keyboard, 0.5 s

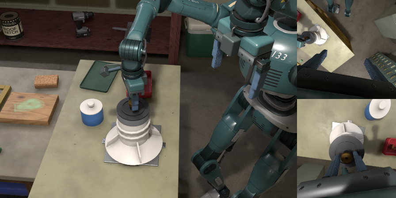R -41 787 825, 0 100 -1, -30 1 95, 40. L 193 470 576, 0 100 0, 52 0 -86, 110. Base. Camera 1002, 1 68 73, 100 -1 0

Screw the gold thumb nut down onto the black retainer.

R> q59
